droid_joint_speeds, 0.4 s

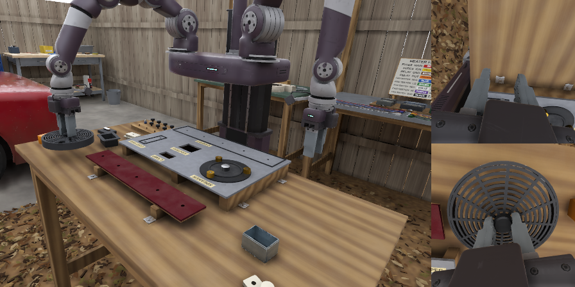R joints 10 55 30 67 -1 28 -28, 506 -271 92, 1 -1 -100, 31 -95 1, 26. L joints 80 17 58 105 21 0 -15, 104 431 134, 0 0 -100, 100 -6 0, 38. Torso joints 894. Base. Camera 834 717 413, -70 -63 -35, -68 73 5

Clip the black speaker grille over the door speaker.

[-0.45, -0.43, 0.24, 0.47, 0.01, -0.29, -0.15, 1.00, -0.01, 0.00, 0.00, 0.00, 0.00, 0.00, 0.00, 0.59, 0.000, 0.000, 0.000, 0.000]
